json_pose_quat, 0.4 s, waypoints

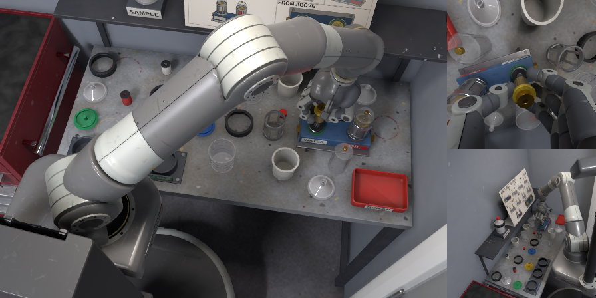R 494 -409 124, 2 10 -99, 23 97 10, 23, tips 0 -22 175, 30 16 176, 0 24 179, -30 14 176. Base. Camera -183 -330 1199, 43 12 -90, 24 -97 -1
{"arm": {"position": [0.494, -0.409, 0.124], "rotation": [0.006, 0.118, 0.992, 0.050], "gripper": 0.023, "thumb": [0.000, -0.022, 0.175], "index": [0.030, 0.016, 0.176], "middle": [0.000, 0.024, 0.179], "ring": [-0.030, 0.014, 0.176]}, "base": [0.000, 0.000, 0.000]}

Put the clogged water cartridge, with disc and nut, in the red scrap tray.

{"arm": {"position": [0.488, -0.414, 0.162], "rotation": [0.016, 0.298, 0.953, 0.048], "gripper": 0.008, "thumb": [0.000, -0.014, 0.172], "middle": [0.000, 0.012, 0.176]}}
